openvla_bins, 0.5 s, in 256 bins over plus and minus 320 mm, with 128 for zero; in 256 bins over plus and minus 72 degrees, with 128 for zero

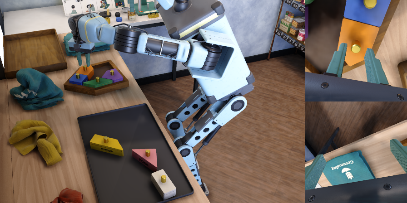R -115 -505 1728, -1 79 61, 17 60 -78, 110. L -330 -185 1592, -1 79 61, -97 -16 20, 31. Base. Camera 909, 1 -79 -61

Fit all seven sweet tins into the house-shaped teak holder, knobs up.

128 128 128 128 128 128 255 145 142 99 128 132 131 73 128 128 128
